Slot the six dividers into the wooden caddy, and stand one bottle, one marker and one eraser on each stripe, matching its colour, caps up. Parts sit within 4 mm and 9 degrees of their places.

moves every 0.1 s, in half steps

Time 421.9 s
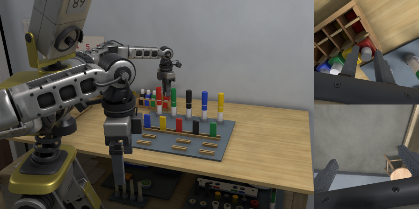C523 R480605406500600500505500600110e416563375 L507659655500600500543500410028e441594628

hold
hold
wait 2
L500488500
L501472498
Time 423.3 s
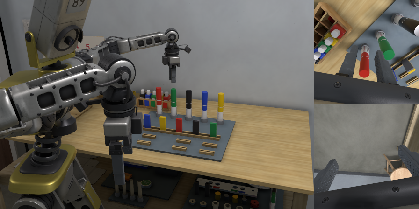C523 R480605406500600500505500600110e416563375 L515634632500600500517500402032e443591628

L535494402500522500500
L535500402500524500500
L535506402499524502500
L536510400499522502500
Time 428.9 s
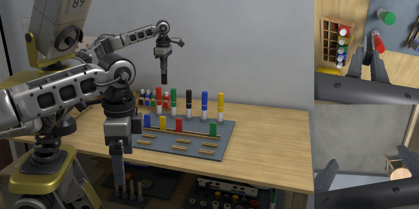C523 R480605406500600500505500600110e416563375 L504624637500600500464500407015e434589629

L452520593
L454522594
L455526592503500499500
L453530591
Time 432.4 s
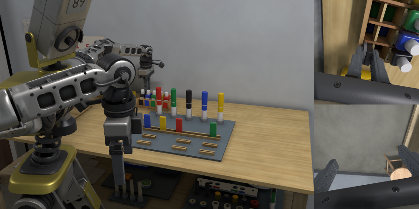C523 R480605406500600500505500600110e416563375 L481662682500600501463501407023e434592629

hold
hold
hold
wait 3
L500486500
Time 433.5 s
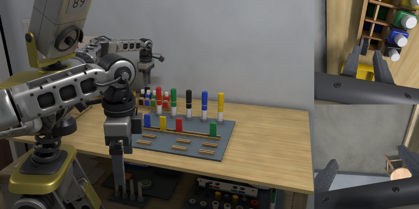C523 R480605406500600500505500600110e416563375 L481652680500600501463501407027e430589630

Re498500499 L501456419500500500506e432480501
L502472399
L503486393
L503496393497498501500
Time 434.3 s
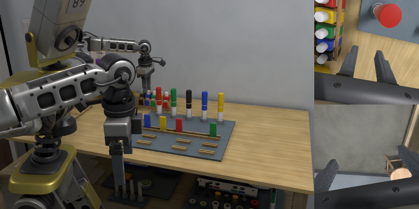C523 R480605406500600500505500600110e416563375 L482647635500600501464501407031e411583629

L504506391e502504501
L504506391e512506503
L504506391
L502506394
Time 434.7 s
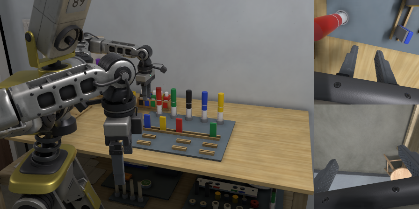C523 R480605406500600500505500600110e416563375 L483648612500600501464501407031e413584629

L503508397497498501500
L504512411
L502516429
L500518456
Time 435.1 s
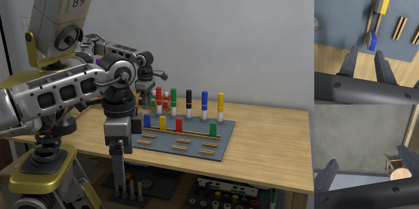C523 R480605406500600500505500600110e416563375 L484651596500600500465500406031e421586630

L499516478
L501510491
hold
hold
hold
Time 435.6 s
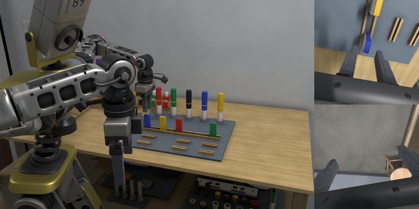C523 R480605406500600500505500600110e416563375 L484653592500600500465500406031e423587630

L499508502
L501516503
L502526501
L500530500
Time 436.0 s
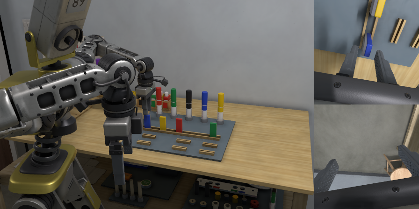C523 R480605406500600500505500600110e416563375 L484656593500600500465500406031e423587630

L498530499
L500528500
L500522500
L500516500
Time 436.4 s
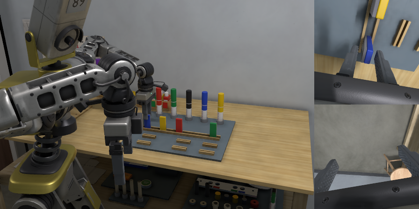C523 R480605406500600500505500600110e416563375 L484662593500600500465500406031e425587630

L500510500
hold
hold
L500500500500500500477
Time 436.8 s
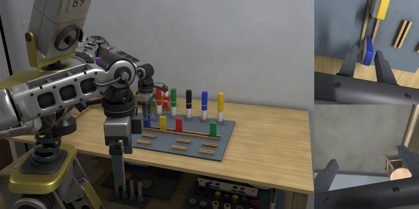C523 R480605406500600500505500600110e416563375 L484663593500600500465500406029e425588630

hold
hold
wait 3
L500486500
L501470503
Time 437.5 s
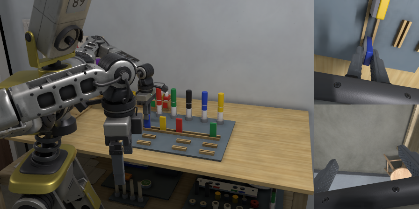C523 R480605406500600500505500600110e416563375 L484662593500600500465500406015e425588630

L501448517
L502434536
L503436565e462496498
L505450589e463498496
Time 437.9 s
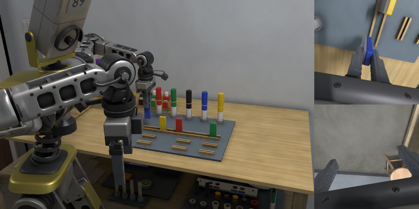C523 R480605406500600500505500600110e416563375 L484651598500600500465500406015e419586630

L507462602
L507470606
L506476608
L505482610503502499500
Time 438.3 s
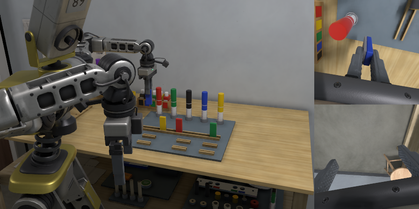C523 R480605406500600500505500600110e416563375 L486643620500600499465499406015e414585629

L506484611
L506482611
L509482610
L509484610
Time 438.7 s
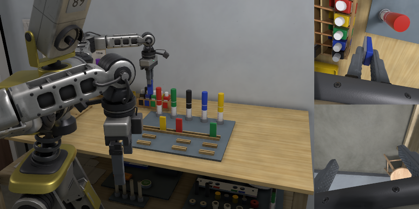C523 R480605406500600500505500600110e416563375 L487639647500600500464500407015e417585630

L508486612
L506490611
L508504605
L508518596
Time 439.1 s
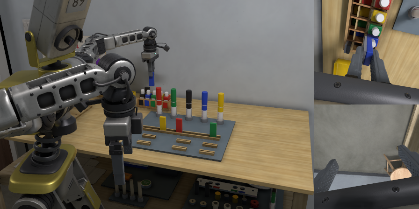C523 R480605406500600500505500600110e416563375 L488637670500600499464499407015e429588630

L507538567
L504554533504502500500
L503550511
L500534504
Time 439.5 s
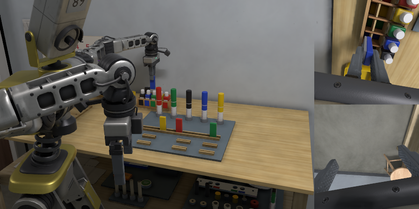C523 R480605406500600500505500600110e416563375 L489647679500600501463501407015e437591629

L502516501
L501506498
hold
hold
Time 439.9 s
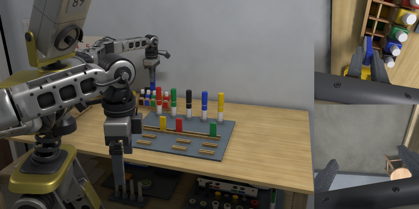C523 R480605406500600500505500600110e416563375 L489649679500600501463501407015e437591629

L500504500
L501508498498500499500
L501510498
L501510498
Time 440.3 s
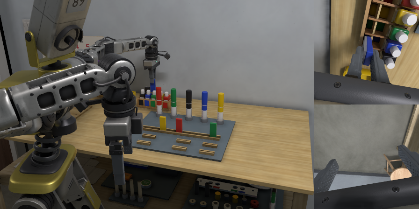C523 R480605406500600500505500600110e416563375 L489650679501600500463501407015e437591629

L500512500
L500514500
L500518500
L500522500
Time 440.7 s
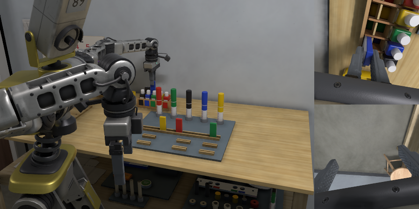C523 R480605406500600500505500600110e416563375 L489653679501600500463500407015e437592629

L500526500
L502530501
L502530501
L500526500
